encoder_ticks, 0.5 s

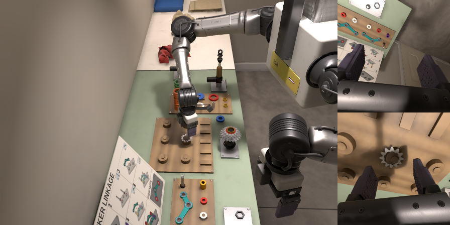R joints 82 30 -119 108 -109 61 -108, 429 -122 84, 0 0 -100, -21 98 0, 64. L joints 4 99 10 113 103 -99 25, 371 498 433, 0 0 -100, 0 100 0, 94. Torso joints 537. Base. Camera 651 876 1040, -11 -76 -64, -98 19 -6
2977,2390,693,3273,810,2746,825,64,2090,3170,2159,3334,3223,924,2327,94,537,0,0,2048

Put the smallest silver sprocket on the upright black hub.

2936,2376,680,3209,790,2705,789,64,2089,3170,2159,3334,3223,925,2327,94,537,0,0,2048
